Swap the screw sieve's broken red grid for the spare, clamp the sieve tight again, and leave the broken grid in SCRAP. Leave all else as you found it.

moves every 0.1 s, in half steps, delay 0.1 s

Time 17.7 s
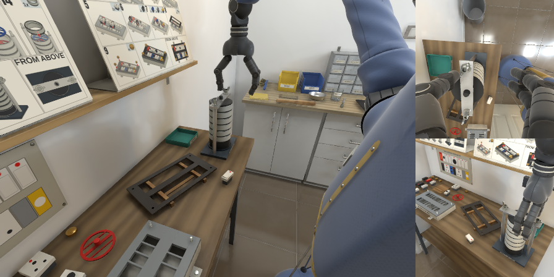C530 R527552442501600500594499465105t500435677i515562678m485562678e629452481

R564496518
R534498552t500503500
R495500562t500503500
R456498543t500502500e470496499
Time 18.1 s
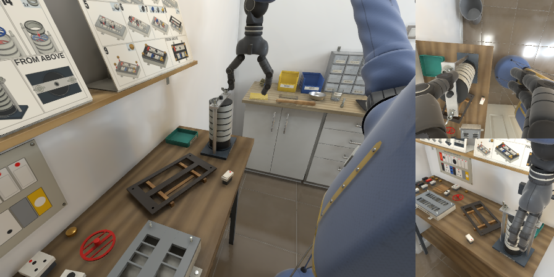C530 R538552444499600500594501466105t500435677i515562678m485562678e640456484

R434498509
R445496466t500499500
R467498440
R482498448
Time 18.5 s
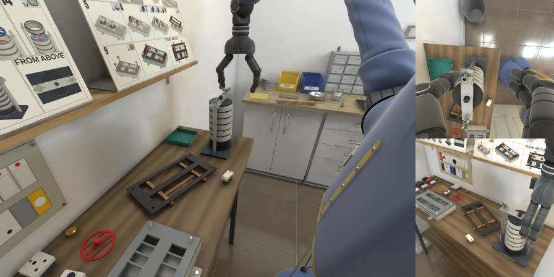C530 R527552448501600500594499465103t500437677i515562678m485562678e631454483

R484498470
R488498487
R494498493e499498497
Re503498499
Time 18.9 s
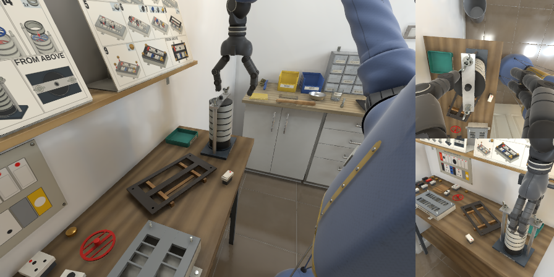C530 R524552441500600500594500465103t500437677i515562678m485562678e625452481

hold
hold
hold
R470500482
